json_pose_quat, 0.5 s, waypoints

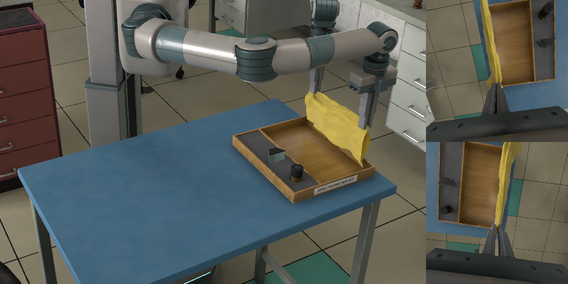R 736 -286 1010, 0 1 -100, 76 65 0, 8. L 583 -108 1010, 0 0 -100, -76 -65 0, 2. Base. Camera 617 -1848 1893, -17 83 -54, 98 21 2
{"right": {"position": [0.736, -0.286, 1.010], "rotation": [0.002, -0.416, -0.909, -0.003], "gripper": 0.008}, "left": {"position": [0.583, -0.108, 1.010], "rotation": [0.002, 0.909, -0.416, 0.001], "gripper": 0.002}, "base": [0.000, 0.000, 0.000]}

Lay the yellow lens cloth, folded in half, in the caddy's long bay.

{"right": {"position": [0.666, -0.345, 0.913], "rotation": [0.000, -0.417, -0.909, -0.004], "gripper": 0.005}, "left": {"position": [0.514, -0.167, 0.913], "rotation": [0.002, 0.909, -0.417, 0.000], "gripper": 0.000}}
